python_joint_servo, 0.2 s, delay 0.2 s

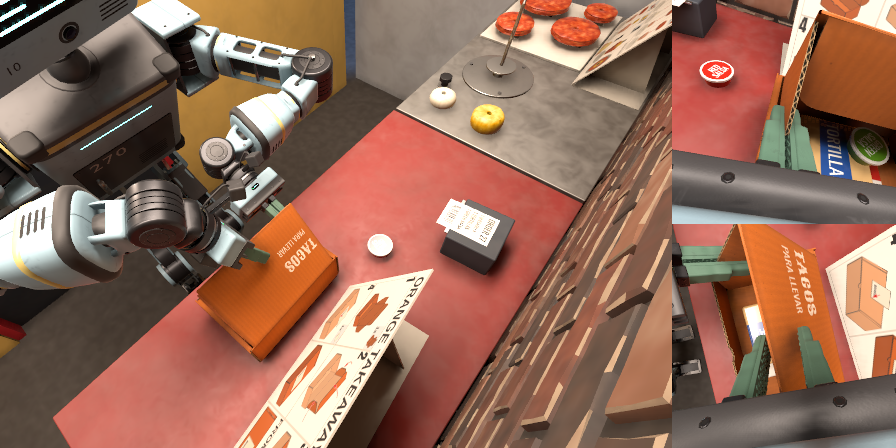R joints 140 19 -96 78 -69 67 -35, 608 1 980, 16 41 -90, 98 0 18, 28. L joints 117 32 -93 124 -164 94 96, 582 105 916, 91 5 -40, 7 -100 3, 2. Torso joints 317. Base. Camera 942 -113 1543, -39 38 -84, 75 66 -5
right.servo_j([2.442, 0.328, -1.673, 1.354, -1.208, 1.176, -0.609])
right.gripper.move(0.028)
left.servo_j([2.041, 0.554, -1.628, 2.164, -2.859, 1.647, 1.682])
left.gripper.move(0.002)
torso.move(0.317)
base.move(0.000, 0.000, 0.000)

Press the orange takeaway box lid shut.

right.servo_j([2.439, 0.326, -1.674, 1.353, -1.205, 1.177, -0.611])
right.gripper.move(0.026)
left.servo_j([2.040, 0.555, -1.623, 2.161, -2.853, 1.642, 1.684])
left.gripper.move(0.020)
